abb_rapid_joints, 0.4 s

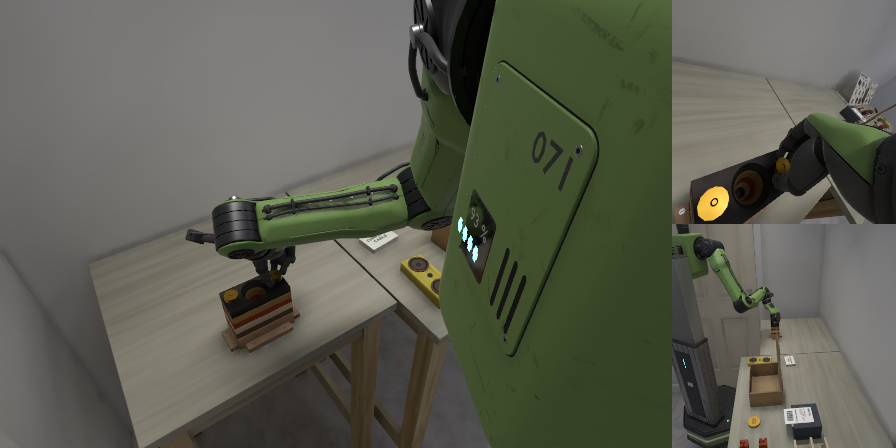R joints -13 33 107 -109 116, 295 -428 125, 1 1 -100, -39 -92 -1, 20, tips 15 30 124, 24 64 125, 5 66 125, -10 43 56. Torso joints 929. Base. Camera 212 136 686, -5 -78 -62, -100 8 -2
MoveAbsJ [-12.6,33.3,106.7,-109.5,116.1], vmax, fine, tool0;
g_MoveTo 20.0;
Set_thumb [14.8,30.0,124.0];
Set_index [23.8,64.3,124.7];
Set_middle [5.5,65.7,125.4];
Set_ring [-9.8,42.5,56.3];
Set_torso [929.4];
Set_base [0.0,0.0,0.0];

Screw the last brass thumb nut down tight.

MoveAbsJ [-13.0,33.5,106.8,-108.9,115.5], vmax, fine, tool0;
g_MoveTo 35.4;
Set_thumb [15.0,21.8,124.0];
Set_index [23.2,72.6,124.8];
Set_middle [5.5,72.6,125.3];
Set_ring [-9.8,41.0,61.3];
